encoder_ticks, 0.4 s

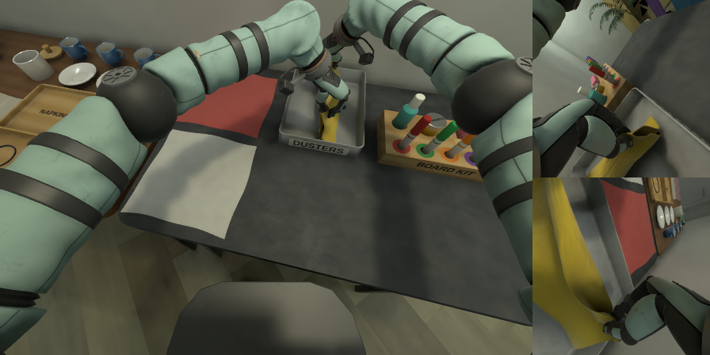R joints 94 36 -71 41 111 -66 -49, 750 -171 79, 39 -34 -85, 22 94 -28, 1, tips 14 21 104, 17 33 102, 4 36 104. L joints 98 12 -69 47 128 -72 -38, 573 -148 82, 12 -3 -99, 23 97 0, 0, tips 12 -34 103, 17 -46 105, 4 -45 104. Torso joints 172. Base. Head 0 49. Camera 183 -1 468, 48 0 -88, 0 -100 0
3115,2458,1242,2518,3312,1298,1493,1,14,21,104,17,33,102,4,36,104,3169,2184,1267,2588,3504,1228,1620,0,12,-34,103,17,-46,105,4,-45,104,172,0,0,2048,2049,2603

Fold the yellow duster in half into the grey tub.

3119,2421,1249,2480,3308,1308,1484,0,14,36,100,15,27,99,4,33,102,3157,2190,1271,2585,3508,1221,1610,0,14,-47,98,17,-36,101,4,-42,103,172,0,0,2048,2050,2603
